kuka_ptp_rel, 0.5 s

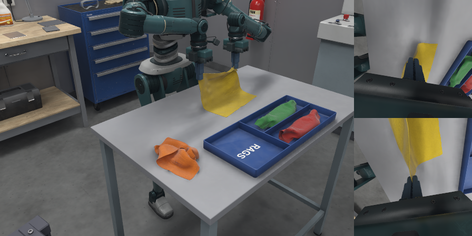R joints 97 42 -105 132 -97 78 1, 323 -129 146, 5 1 -100, 100 -1 5, 2. L joints 50 33 -61 131 -117 113 172, 324 108 133, 6 0 -100, 100 -1 6, 3. Torso joints 466. Base. Camera 1201 -1049 665, -65 58 -49, 67 74 -2

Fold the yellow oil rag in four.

R: PTP_REL {A1 -3.11, A2 -0.14, A3 -2.18, A4 1.51, A5 -2.48, A6 -1.56, A7 2.06}
R: GRIP(0.0)
L: PTP_REL {A1 -4.69, A2 0.28, A3 -0.84, A4 0.88, A5 -2.41, A6 -0.42, A7 -0.03}
L: GRIP(0.5)
